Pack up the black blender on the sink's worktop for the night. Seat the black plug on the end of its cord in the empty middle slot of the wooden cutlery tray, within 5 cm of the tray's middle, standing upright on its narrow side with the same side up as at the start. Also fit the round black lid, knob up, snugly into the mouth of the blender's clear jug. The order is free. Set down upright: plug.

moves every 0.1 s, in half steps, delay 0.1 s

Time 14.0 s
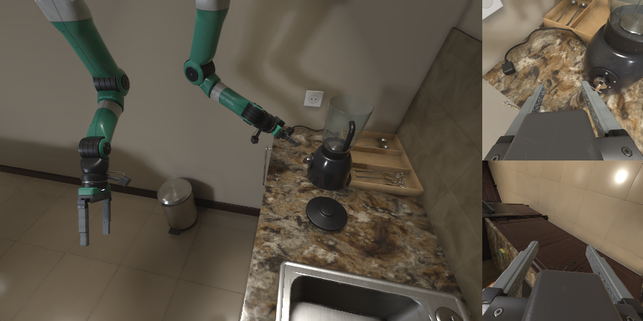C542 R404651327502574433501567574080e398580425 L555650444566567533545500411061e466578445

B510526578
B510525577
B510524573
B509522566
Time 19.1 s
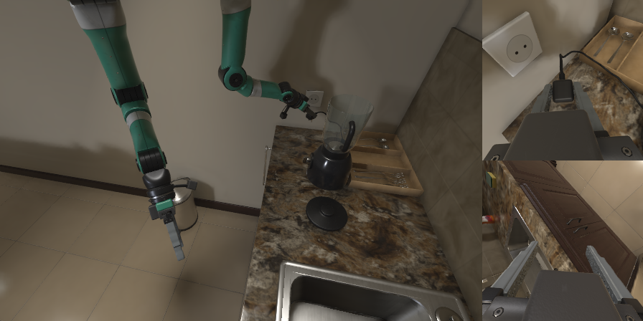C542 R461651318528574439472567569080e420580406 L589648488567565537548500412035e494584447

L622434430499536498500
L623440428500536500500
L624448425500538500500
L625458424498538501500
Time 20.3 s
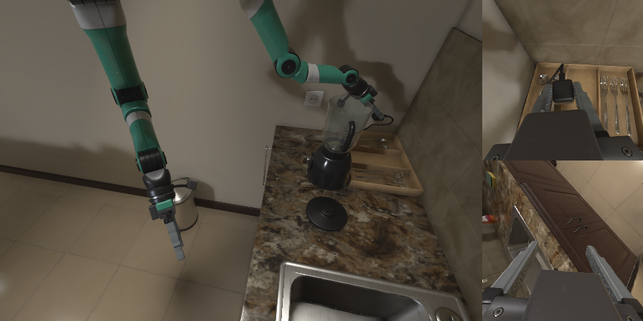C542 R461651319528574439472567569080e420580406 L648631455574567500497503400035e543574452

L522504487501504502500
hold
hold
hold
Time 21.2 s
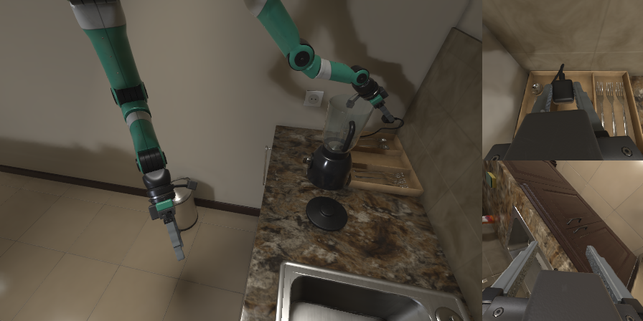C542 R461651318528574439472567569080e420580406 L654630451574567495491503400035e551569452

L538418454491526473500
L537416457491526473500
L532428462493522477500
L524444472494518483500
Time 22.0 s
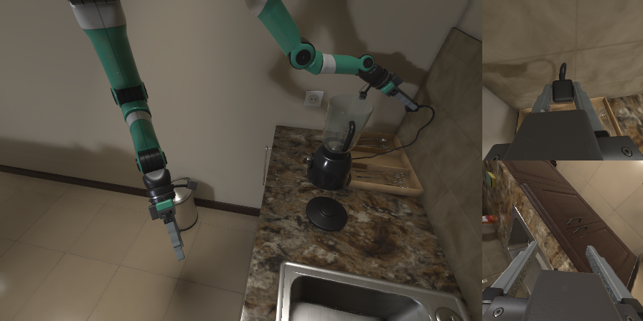C542 R461651318528574439472567569080e420580406 L663611441583549475471500404035e552568453

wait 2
R500502500 L500502500
R500510500e500510500 L500510500e500510500
R500524500e500524500 L500522500e500524500
R500538500e500540500 L500538500e500540500
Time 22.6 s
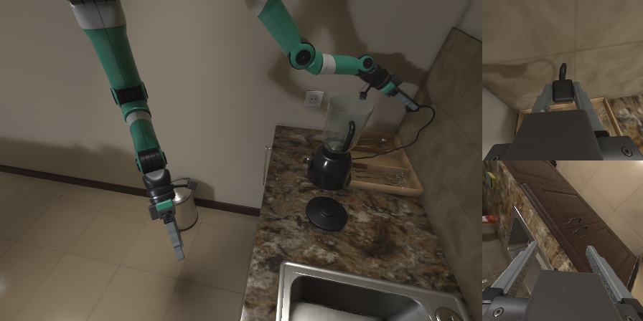C542 R461651318528574439472567569080e420580406 L663612440583549475471500404035e552568453

R500552500e500550500 L500552500e501550502
R500566500e503556496 L500566500e503552501
R500566500e501558497 L500564500e503554501
R500564500e501558497 L500564500e503554501
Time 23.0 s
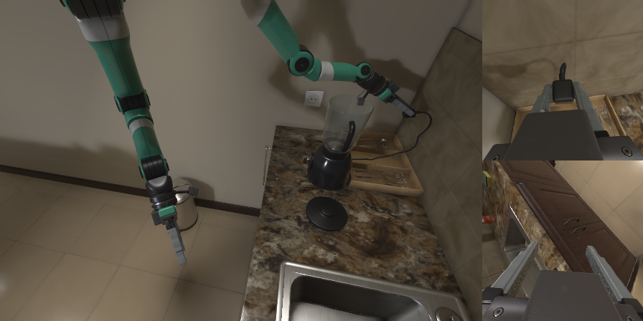C542 R461659318528574439472567569080e420587406 L663619440583549475471500404035e552575453

R500558500e499556498 L501558502e501556502
R500554500e500556500 L500556500e501556502
R500556500e500556500 L500554500e501556502
R500556500e500556500 L500554500e500556500
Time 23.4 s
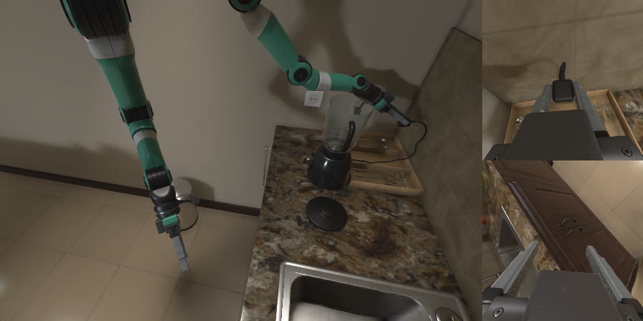C542 R461669318528574439472567569080e420596406 L663629441583549475471500404035e552583453

R500554500e500556500 L500554500e500556500
R500554500e500556500 L500554500e500556500
R500554500e500556500 L500554500e500556500
R500554500e500556500 L500554500e500556500
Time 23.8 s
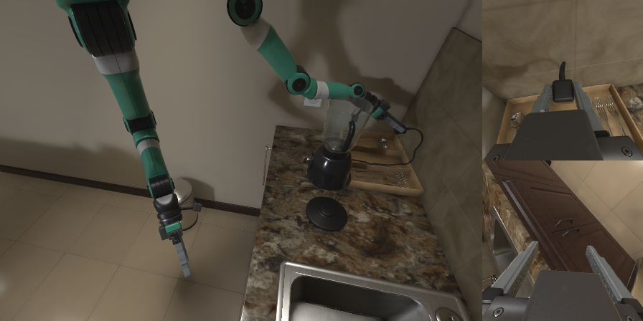C542 R461678318528574439472567569080e420605406 L663638441583549475471500404035e552592453

R500556500e500556500 L500556500e501556502
R500556500e500556500 L500556500e500556500
R500556500e500556500 L500556500e500556500
R500554500e500556500 L500554500e500556500
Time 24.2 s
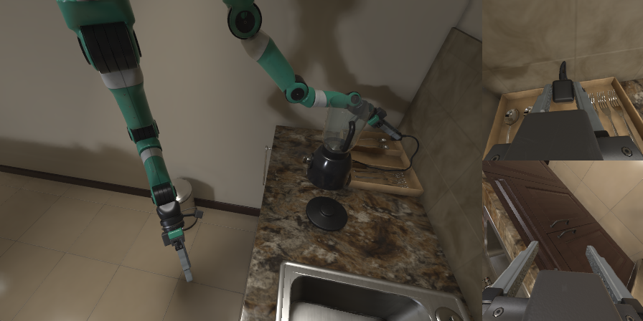C542 R461686319528574439472567569080e420614406 L663647440583549475471500404035e552601453

R502550499e498556501 L500550500e498556501
R500540500e497554504 L500540500e498558501
R500528500e497538504 L500528500e498542501
R500514500
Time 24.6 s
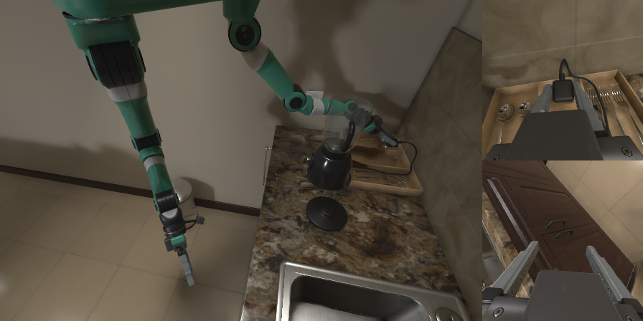C542 R461695318528574439472567569080e420622406 L663655441584549475471500404035e552610453

hold
hold
hold
L492516511501496502500
L482530522504492503500
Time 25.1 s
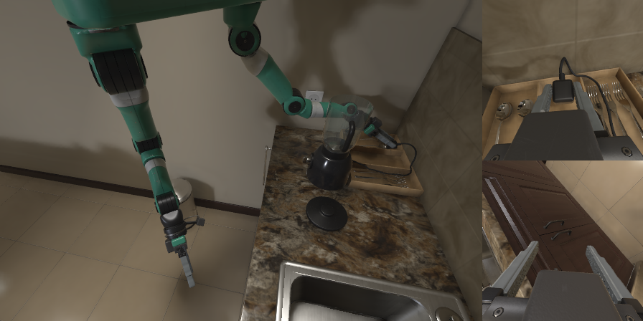C542 R461696318528574439472567569080e420625406 L663656441584549475471500404035e552613453

L470546538506486504500
L465554546508482503500
L463560547508480503500
L467560546507482501500
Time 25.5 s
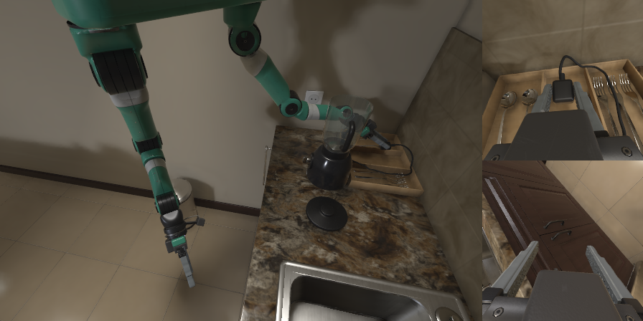C542 R461696318528574439472567569080e420625406 L659662445584551481477502403035e548616453

L473554536505486502500
L482548527
L491540518
L495534512
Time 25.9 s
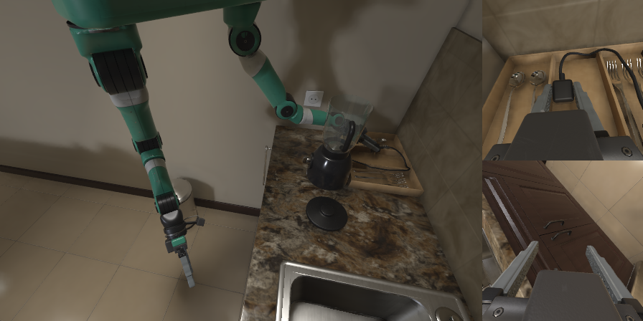C542 R461696318528574439472567569080e420625406 L655671451585552490485505401035e545618454

L497522508
hold
L499506503
hold
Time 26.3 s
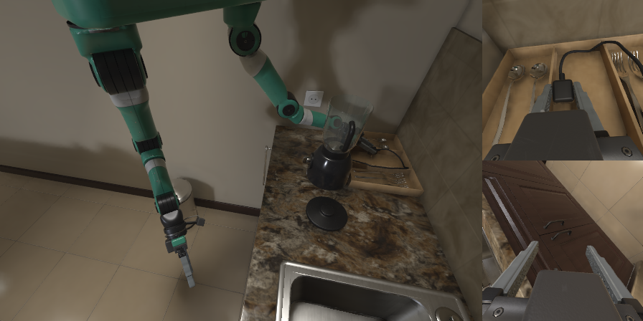C542 R461696318528574439472567569080e420625406 L654675453585552491486506401035e546617454

hold
hold
hold
L500500500500500500510
L500500500500500500507
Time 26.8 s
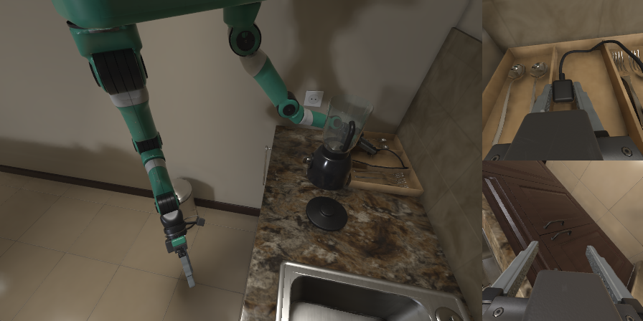C542 R461696318528574439472567569080e420625406 L654675453585552491486506401035e546617454

hold
hold
L500500500500500500510
hold
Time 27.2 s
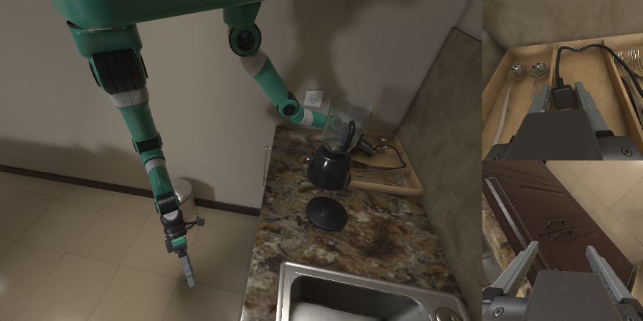C542 R461696318528574439472567569080e420625406 L654675453585552491486506401042e546617454

hold
hold
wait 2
R500496500 L500498500
R500488500e500488500 L500488500e499490498
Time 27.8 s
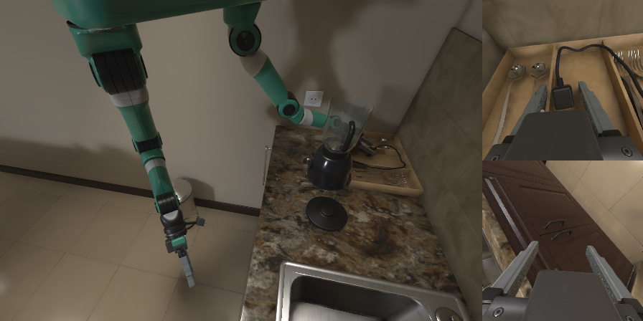C542 R461696318528574439472567569080e420625406 L654675453585552491486506401052e546617454

R500474500e500474500 L500474500e499474498
R500458500e500458500 L500456500e499458498
R500444500e499448503 L499442498e495452498
R500432500e497442504 L499432498e492450497
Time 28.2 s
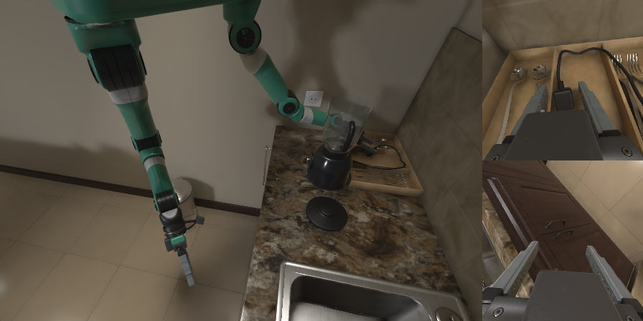C542 R461693318528574439472567569080e420622406 L654672453585552491486506401052e546614454

R500434500e499442503 L499434498e493448499
R500438500e498442501 L500438500e497446499
R500444500e500444500 L500444500e500444500
R500444500e500444500 L500444500e500444500
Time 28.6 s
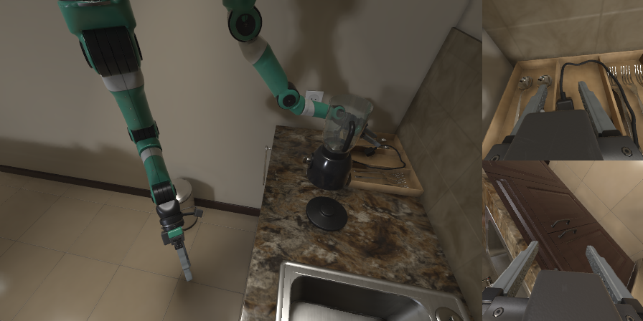C542 R461682318528574439472567569080e419613407 L654662453585552491486506401052e545606454

R500444500e500444500 L500444500e500444500
R500444500e500444500 L500444500e500444500
R500446500e500444500 L500444500e500444500
R500446500e500444500 L500444500e500444500
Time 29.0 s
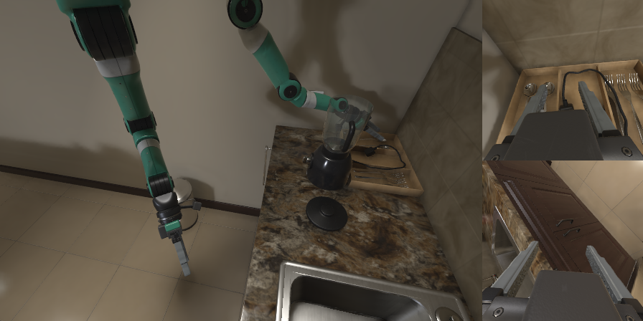C542 R461673318528574439472567569080e419604407 L654653453585552491486506401052e545597454

R500446500e500444500 L500444500e500444500
R500446500e500444500 L500446500e502442499
R500446500e500444500 L500448500e502442499
R500452500e501444497 L500454500e506440499
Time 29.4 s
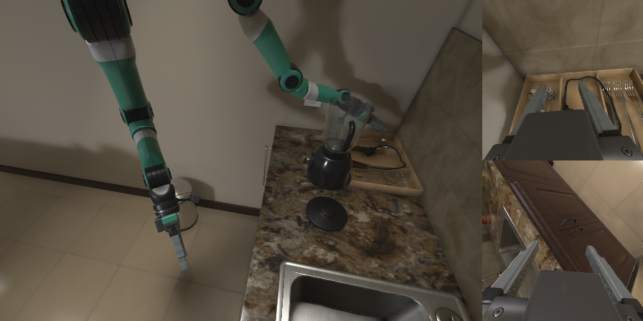C542 R461665318528574439472567569080e419595407 L654644453585552491486506401052e545588454

R500464500e503454496 L500464500e507446501
hold
hold
hold
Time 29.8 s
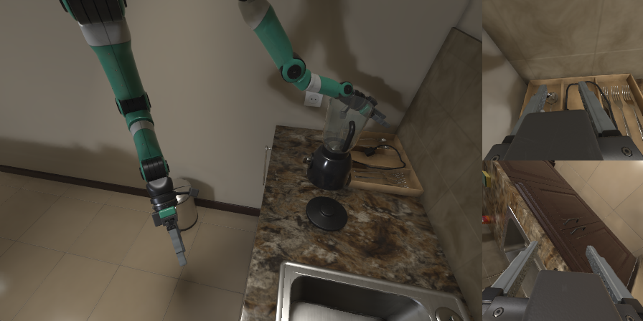C542 R461659318528574439472567569080e420587406 L654637453585552491486506401052e546579454

hold
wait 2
L497500499 B501501500
L493500499 B503502501
L490500498 B504503501
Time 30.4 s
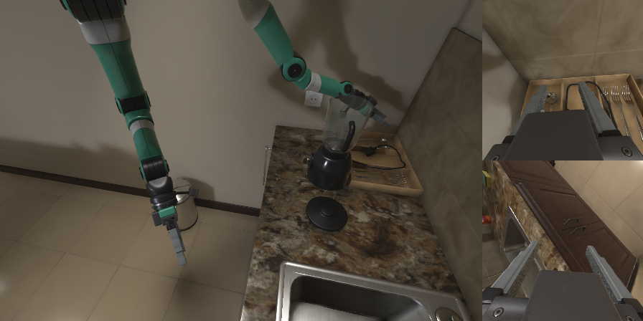C542 R461658318528574439472567569080e420587406 L654637453585552491486506401052e546579454

L488500499 B505503501
L484500499 B506503502
L483498497500502500500 B507504502
L479500497 B508505502
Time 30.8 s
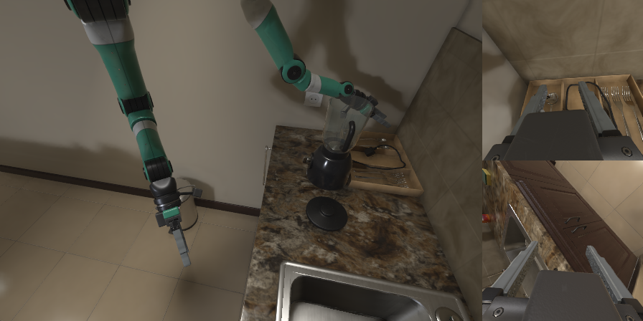C542 R464658318528574439471567569080e422587405 L654637453585552491486506401052e546581454

L477498498 B508506502
L474500497 B509506503
L472500498500502500500 B510507503
L470500497 B511507504
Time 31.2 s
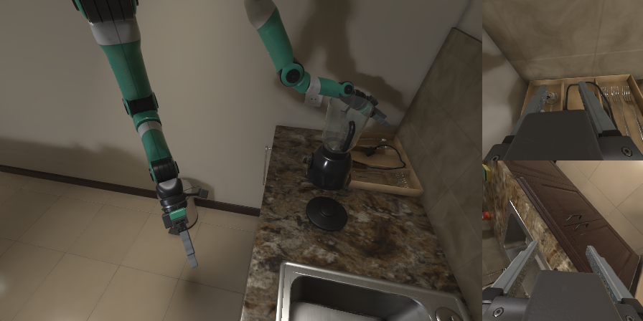C542 R469658317529574440471567568080e426587404 L654637453585552491486506401052e545583453

L470500497 B512508504
L465500497500502500500 B513508504
L464500495 B513509503
L462500496500502500500 B513509504
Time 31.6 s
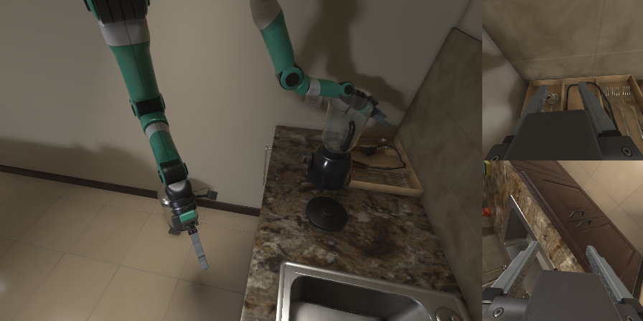C542 R476658315529574440470567568080e432587402 L655637453585552491486506401052e545586452

L461500497 B514509504
L460498495500502500500 B514509504
L460500495 B514510504
L460500495502504499500 B515510505
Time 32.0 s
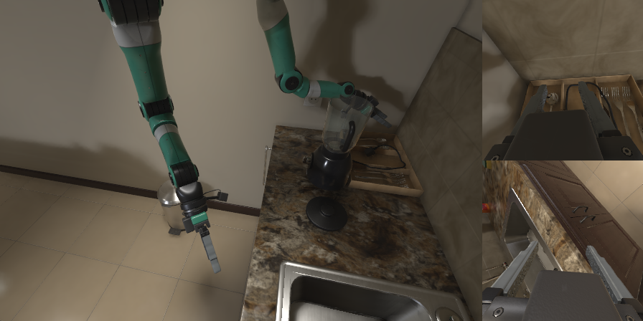C542 R484658314530574440469567568080e439587400 L655637453585552491486506401052e544588450

L460500495 B515510505
L459500494 B515510504
L458500496499502498500 B515510504
L458500496 B515509504
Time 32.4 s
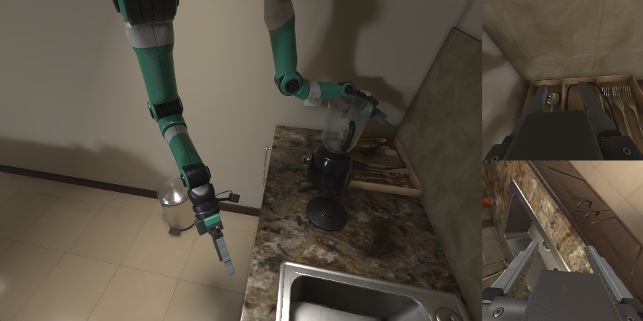C542 R493658312531574441468567567080e446587398 L655637453585552492486506401052e544590449

L460500495500502500500 B514509504
L458500496500502500500 B514509504
L461498497500502500500 B514510504
L462498496 B514509504
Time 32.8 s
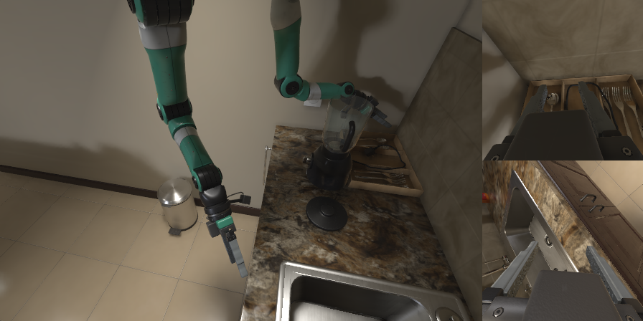C542 R501658311531574441468567567080e453587396 L655637453585552492486506401052e544591447

L462500496500502500500 B513509504
L464502495 B512508504
L467500496500504500500 B512508504
L467500496 B511507503
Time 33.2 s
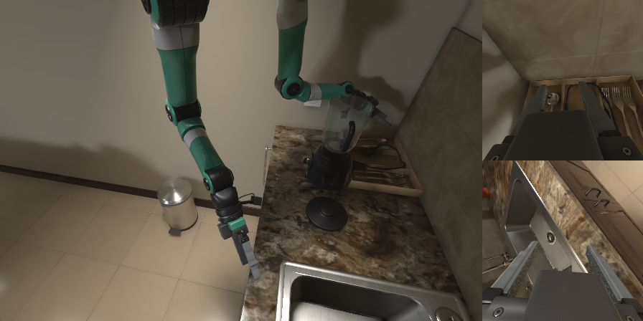C542 R508658310532574441467567567080e460587395 L655637453585552492487506401052e544592445

L470500497 B511507503
L471500496 B510506503
L474500497 B509506503
L476500496500502500500 B508505502
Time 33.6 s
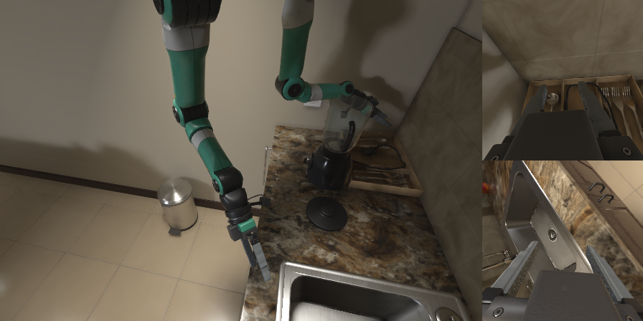C542 R514658309533574442466567566080e466587393 L655637453585552491486506401052e545592443

L479500499 B507505502
L483500497 B506504502
L486500498 B505503502
L488500499 B504503501
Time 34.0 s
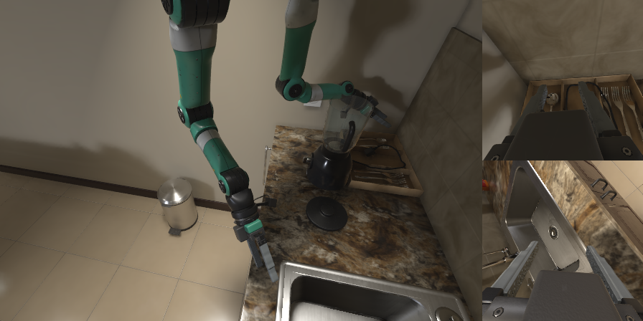C542 R518658308533574442466567566080e469587392 L655637453585552491486506401052e545592442

L490500498
L494500501 B502501500
hold
hold
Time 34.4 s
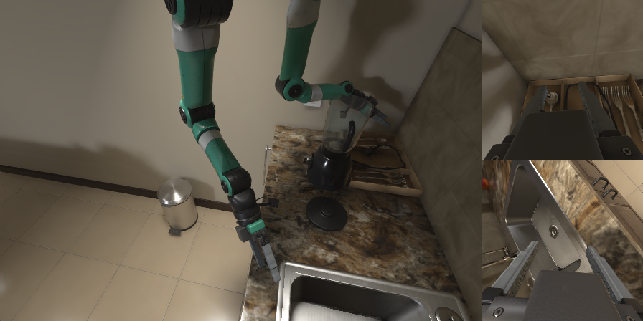C542 R520658308533574442466567566080e471587392 L654637453585552491486506401052e545591441

hold
hold
hold
L498524501499498503500
L496552502497494508500
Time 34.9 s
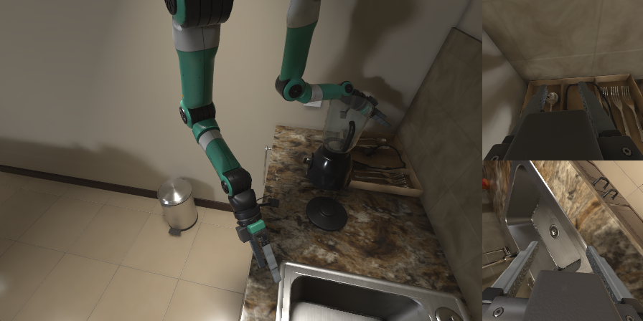C542 R520658308533574442466567566080e471587392 L654637453585552491486506401052e545591441

L493588504497490513500
L491612504495488516500
L489628505496486518500
L489628505494486519500
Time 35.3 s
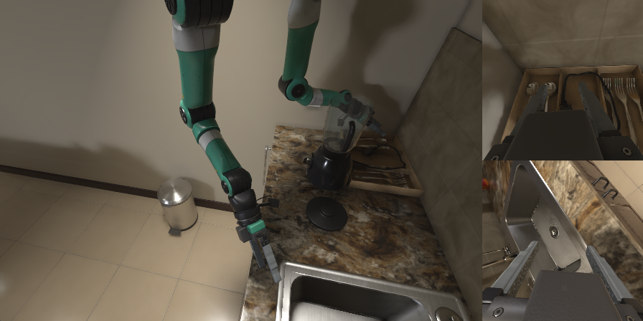C542 R520658308533574442466567566080e471587392 L653651453582557494491503400052e547592442

L489612505495488516500
L490590503496490513500
L493558504
hold
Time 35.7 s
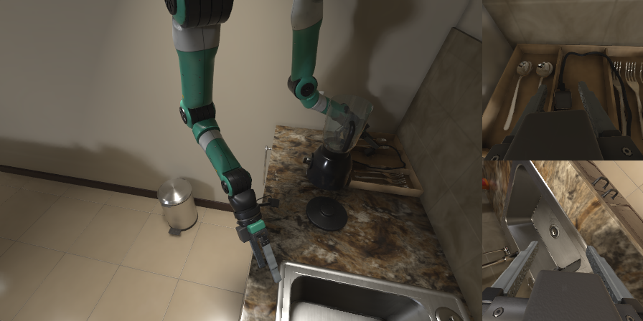C542 R520658308533574442466567566080e471587392 L652668454578563498497500400052e556592444

hold
hold
hold
hold
L506512499
